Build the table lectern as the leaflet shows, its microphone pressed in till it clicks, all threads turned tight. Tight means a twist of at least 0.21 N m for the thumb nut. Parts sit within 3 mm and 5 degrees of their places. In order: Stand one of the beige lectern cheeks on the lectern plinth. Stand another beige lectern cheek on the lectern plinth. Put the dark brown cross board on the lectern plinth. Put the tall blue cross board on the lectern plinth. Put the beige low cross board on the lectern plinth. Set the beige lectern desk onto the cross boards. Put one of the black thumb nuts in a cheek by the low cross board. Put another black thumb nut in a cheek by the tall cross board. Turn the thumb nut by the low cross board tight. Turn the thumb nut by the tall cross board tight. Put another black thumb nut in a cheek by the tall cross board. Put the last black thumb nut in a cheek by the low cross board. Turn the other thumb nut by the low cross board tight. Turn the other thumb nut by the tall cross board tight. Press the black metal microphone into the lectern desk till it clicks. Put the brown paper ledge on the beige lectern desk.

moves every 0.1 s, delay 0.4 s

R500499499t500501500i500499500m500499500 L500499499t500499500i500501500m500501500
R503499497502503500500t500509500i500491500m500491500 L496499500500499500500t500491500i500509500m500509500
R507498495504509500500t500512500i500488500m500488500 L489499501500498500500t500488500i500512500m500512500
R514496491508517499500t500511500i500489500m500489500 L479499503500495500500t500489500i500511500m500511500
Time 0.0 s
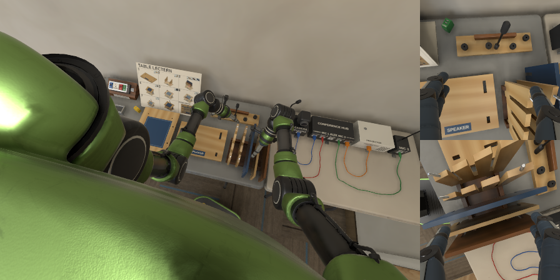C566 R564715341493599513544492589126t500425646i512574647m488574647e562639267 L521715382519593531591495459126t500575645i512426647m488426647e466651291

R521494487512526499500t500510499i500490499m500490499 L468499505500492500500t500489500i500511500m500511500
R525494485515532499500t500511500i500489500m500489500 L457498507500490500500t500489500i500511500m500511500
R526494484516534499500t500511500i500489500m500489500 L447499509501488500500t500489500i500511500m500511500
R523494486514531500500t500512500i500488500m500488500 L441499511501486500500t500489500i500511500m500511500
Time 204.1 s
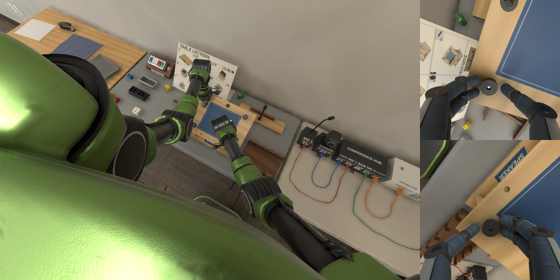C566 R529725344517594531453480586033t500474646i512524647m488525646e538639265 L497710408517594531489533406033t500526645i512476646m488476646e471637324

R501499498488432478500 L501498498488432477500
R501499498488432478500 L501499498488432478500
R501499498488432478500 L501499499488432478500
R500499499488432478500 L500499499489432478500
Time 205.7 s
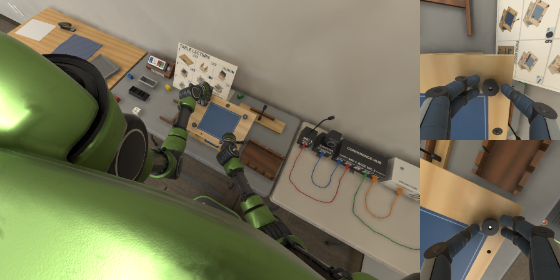C566 R529724344518594530503530405033t500474646i512524647m488525646e549652233 L497710409517594530554465577033t500526645i512476646m488476646e463651294

R501500499502510503500t500505500i500495500m500495500 L500499499502510503500t500496500i500504500m500504500
R501500499504519506500t500501500i500499500m500499500 L500499499504519506500t500496500i500504500m500504500
R501500498506530509500t500510496i500493498m500494498 L501499499506530510500t500499500i500499500m500499500
R501500498508545514500t500522490i500485494m500486494 L500500498508545515500t500490496i500506498m500507498
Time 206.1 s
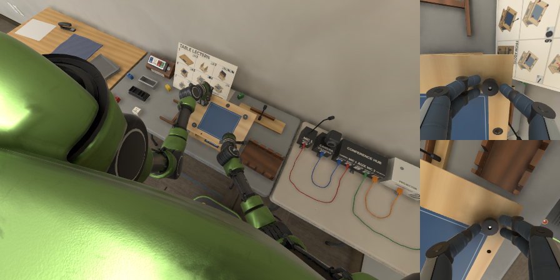C566 R529724344518594530501530405026t500478646i512521647m488522646e548652234 L497710409517594530556466575027t500523645i512478646m488479646e463651295

R501499498510557518500t500529485i500479491m500480492 L501499498510557518500t500476489i500517494m500518493
R501499497512565521500t500527486i500481491m500484493 L501499497511565520500t500468482i500524489m500525489
R501499497513568521500t500527486i500479491m500484493 L500499496512568521500t500466480i500522489m500526487
R501499496513569521500t500527486m500483493 L499499496512569522500t500469482i500520490m500525488
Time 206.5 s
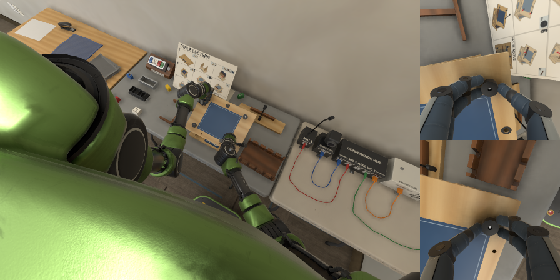C566 R529724344517594530474534409019t500480645i512517646m488517645e546651237 L497710409517594530576468557023t500521646i512481646m488481646e463650298

R500499496512569521500t500529485i500477490m500482492 L499499496512569522500t500470483i500520491
R500499496512569521500 L498499496511568522500
R500499496511569521500 L498499496511568522500t500469483m500526488
R499499496511568522500 L497499497511568522500
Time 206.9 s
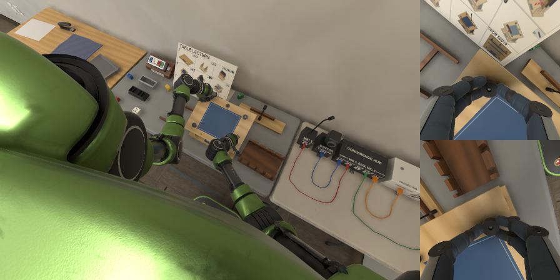C566 R529725344516594530413528459016t500482644i512517646m488515645e539647248 L497710409517594531598488484016t500518644i512486644m488483645e463645311

R499499496511568522500 L497499497512569523500
R498499496512568522500 L497499497512568523500
R498499497512569522500 L497498498512568523500
R498499497512569523500 L497498498512568524500
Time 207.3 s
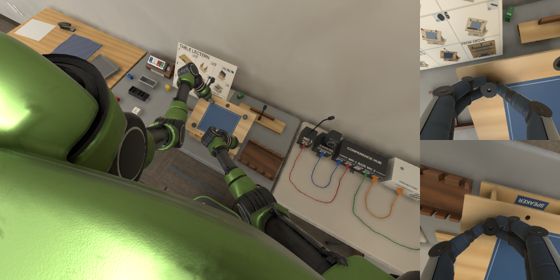C566 R529725344517593531409503541016t500482644i512517646m488515645e535640261 L497710408517593531554517418016t500517644i512486644m488483645e466638322

R498499497512568523500 L497498499513568524500
R498499498513568523500 L497498499513568524500
R497499498513568523500t500527486 L497498500513568523500t500471484m500526488
R498499499513568523500 L498498500513568523500
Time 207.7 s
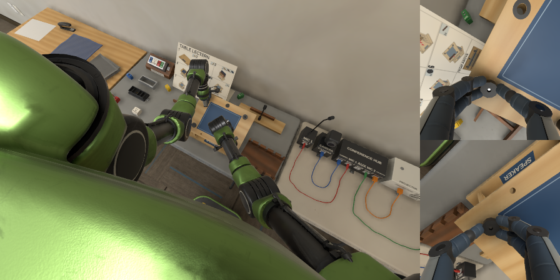C566 R529725344518593531469476592016t500483644i512517646m488515645e539639265 L497710408519593530472535411016t500517644i512486645m488483646e472637323

R498499499513568523500 L498498501513569523500t500474486i500518492m500523489
R498498500513568523500 L499497501514569523500t500475487i500517493m500523490
R499498500514569523500 L499497500514568523500t500474486i500518492m500523489
R499498500514569523500 L500497500514568522500t500470484i500521490m500526487
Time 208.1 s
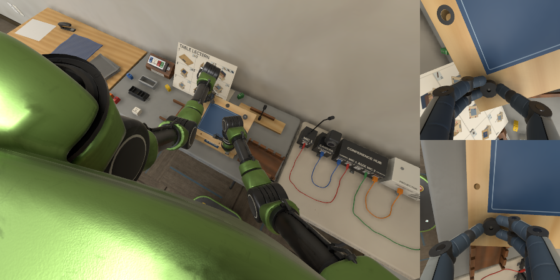C566 R529725344519593530552465578016t500483644i512518646m488515645e546644257 L496710408518594530410528468016t500517644i512486645m488483646e474642315

R499498500514567522500 L500497500513567522500t500473487i500518492m500524489
R500498500513561520500t500526487m500482493 L500497500513561520500t500478490i500514494m500520491
R500498499512554518500 L501498499512554517500t500480491i500513495m500519492
R501498499510546515500 L501498499510546514500m500518492
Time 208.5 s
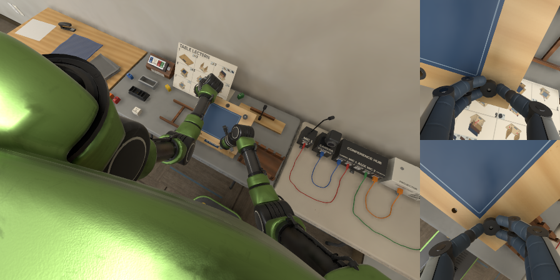C566 R528725344518594529595476518016t500483644i512518646m488515645e549648247 L496710409518594529408505540016t500517643i512486645m488483646e472646305

R500498499508530510500 L501498499507530509500
Lt500478490i500514494m500520492
Rt500525488i500478490m500483493 L501498498502504502500t500479491i500513494m500519492
R501498499501501500500 Lt500480491
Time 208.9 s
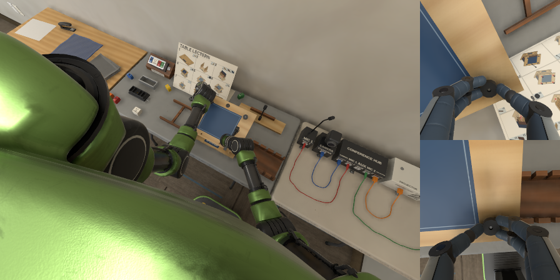C566 R529725344518594528579503439016t500483644i512517646m488515645e551652235 L497710409517594529469477592016t500518644i512486645m488483646e466651294

Lt500476489i500516493m500521491
Lt500473486i500519492m500524489
Rt500518493i500484494m500488496 Lt500479490i500515494m500519492
R501498499501498499500t500505498i500495499m500497499 L501498498500499499500t500494498i500504499m500506499
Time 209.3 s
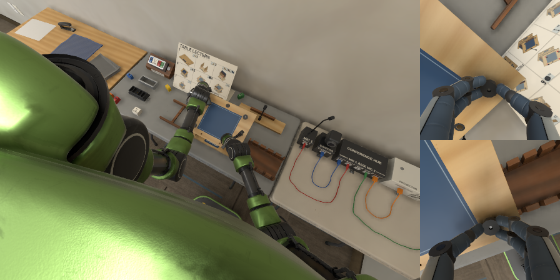C566 R529725344517594529565512425016t500483644i512517646m488515645e551652233 L497710409517594530489472595017t500518644i512485645m488483646e465651293

R501498499500496498500t500499500i500501500m500501500 L501498498500496498500t500501500i500499500m500499500
R501499499500492497500t500498500i500502500m500502500 L501498498499492497500t500502500i500498500m500498500
R500499499498487496500t500498500i500503500m500503500 L501498499498487496500t500503500i500497500m500497500
R501499499496479493500t500497500i500503500m500504500 L500499499496479494500i500497500
R501499499494468490500i500503500 L500499498494468490500m500498500
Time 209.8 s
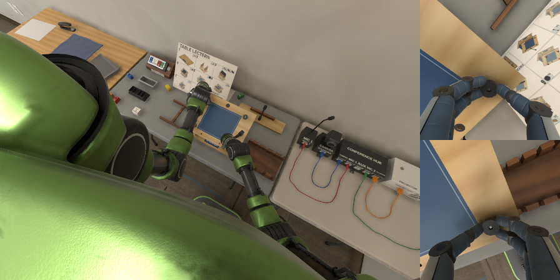C566 R529725344517594529566511426018t500481645i512518646m488515645e551652233 L497710409517594530488472595018t500519644i512485645m488482646e465651293

R500500499492454485500t500498500m500504500 L500500498491454485500i500498500
R500500499489442482500t500498500i500502500m500504501 L500499499489442482500t500502501i500496501m500498500
R499498499488435480500t500498500 L499499500488435480500t500502501m500498500
R500498499487432479500m500503501 L499499499488432479500
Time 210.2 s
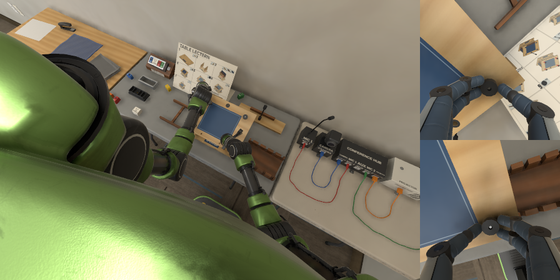C566 R529725344518594529579504438025t500478645i512521646m488519645e551652236 L497710409517594530470476592024t500522644i512482645m488479646e467650295

R500499499487432479500i500501500 L500499499487432479500t500501500i500498500
R500499499486432479500 L500498498487432479500t500501500i500498500m500499500
R500499498486432478500 L500498498487432479500t500501500
R500498498486432478500t500499500 L499498497487432479500i500499501
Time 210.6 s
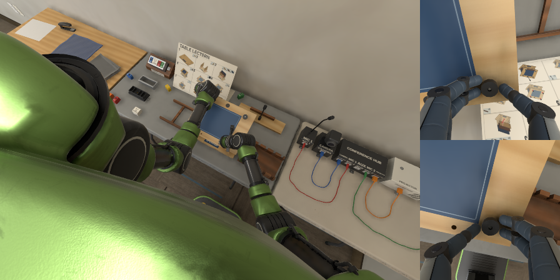C566 R529725344518594530598480502030t500476645i512524646m488523646e550649246 L497710409518594530415499553029t500524645i512478646m488477646e471647304

R500498498487432478500 L500498498486432478500
R501498498487433478500 L500498498486432478500t500501500
R501499498487433478500 L501498498487432478500
R501499498487433477500 L500498497487432478500
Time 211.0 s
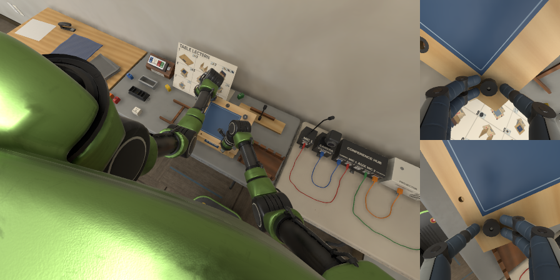C566 R529725344517594531565466568032t500475645i512524646m488524646e547644256 L497710409517593531404523483031t500524645i512476646m488476646e474642314

R501498498487432477500 L500499497487432478500
R501498498487432478500 L500499498487432477500
R500499498487432478500 L501499499488432477500
R501499498487432478500 L501498499488432477500
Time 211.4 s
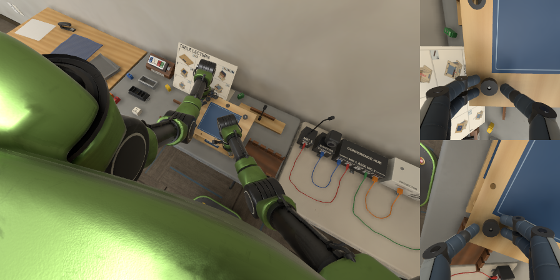C566 R529725344517594531486472595033t500474645i512524646m488524646e540639265 L497710409517594531456535417032t500525645i512476647m488476646e473637323

R500499499488432478500 L501498499488432478500
R501499499488432478500 L500498498488432478500
R501499499488432478500 L500499498488432478500
R501499499488432478500 L500499498488432477500
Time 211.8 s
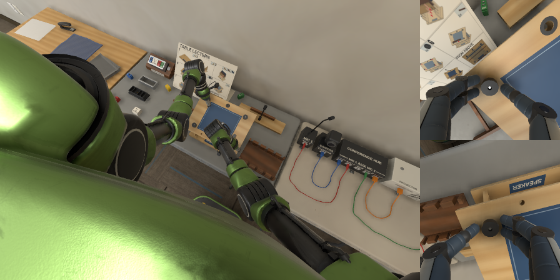C566 R529725344517594530411501545033t500474645i512524646m488524646e536641260 L497710409516594530549519415033t500526645i512476647m488476646e466639321

R500499498489432478500 L500499498488432477500
R500499498489433479500 L500499499489434478500
R500499499490438481500 L500499499490439480500
R501499499491444483500 L501499499491444483500
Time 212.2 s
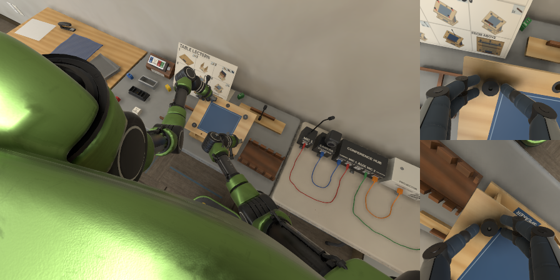C566 R529725344517594529410527465033t500474645i512524646m488524646e540647247 L497710409516594530597491478033t500526645i512476647m488476646e463646309

R501499500493455486500 L501499499493455486500
R501498500497473492500 L501498499497473491500
L501498499500488496500
L500499499
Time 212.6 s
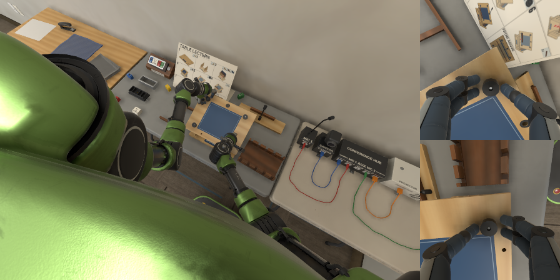C566 R529725344518594528470533410033t500474645i512524646m488524646e547651236 L497710409517594529579469554033t500526645i512476647m488476646e463650298

L500499499
R500500498500500500500
Rt500504500i500495500m500495500 Lt500496500i500505500m500504500
R500499499500502501500 L500499499500502501500
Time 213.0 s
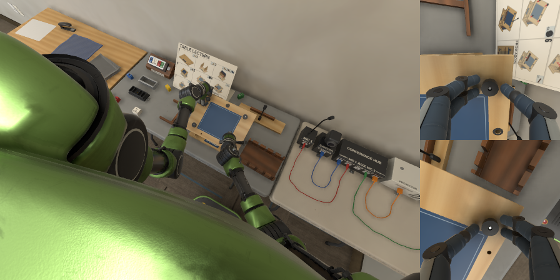C566 R529725345518594530503530405033t500474645i512524646m488524646e549652234 L497710409517594530554465577033t500526645i512476647m488476646e463651294

R500499499501504501500 L500499499501504502500t500496501i500505500
R500499499502507502500t500504500i500495500m500495500 L500499499501507502500t500496501i500505500m500504501
R500500499503513504500 L500499498502513504500t500496500i500503500m500504500
R501499499504523507500t500501500 L500499498504523507500t500492497i500506498m500505499
